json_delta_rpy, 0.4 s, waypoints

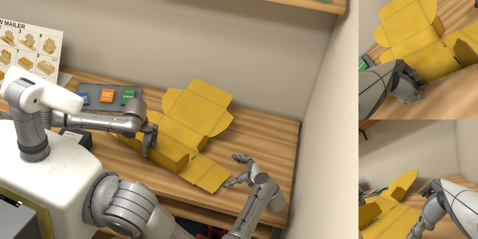R 668 -315 853, 7 82 -57, 97 8 24, 104, tips 9 -10 133, 25 112 135, 6 112 135, -11 113 132. L 604 10 837, -35 -8 -93, -94 2 35, 17, tips 16 -36 135, 26 -69 137, 7 -68 138, -11 -68 132. Base. Camera -461 -586 2111, 68 30 -67, 45 -89 6

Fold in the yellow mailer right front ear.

{"right": {"position": {"x": 6.4, "y": 5.6, "z": -16.6}, "rotation": {"roll": 0.2, "pitch": 0.2, "yaw": -0.3}, "thumb": {"thumb_x": -0.2, "thumb_y": 0.3, "thumb_z": 0.6}, "index": {"index_x": 0.3, "index_y": 0.3, "index_z": -0.4}, "middle": {"middle_x": 0.3, "middle_y": -0.3, "middle_z": -0.4}, "ring": {"ring_x": 0.0, "ring_y": 0.2, "ring_z": 0.0}}, "left": {"position": {"x": -1.3, "y": 2.0, "z": 17.8}, "rotation": {"roll": 0.0, "pitch": -0.5, "yaw": 2.8}, "grip": 0.11, "thumb": {"thumb_x": -0.1, "thumb_y": -1.7, "thumb_z": -0.9}, "index": {"index_x": -1.0, "index_y": 4.4, "index_z": -1.8}, "middle": {"middle_x": -0.6, "middle_y": 2.3, "middle_z": -1.4}, "ring": {"ring_x": 0.0, "ring_y": 5.1, "ring_z": -1.3}}}
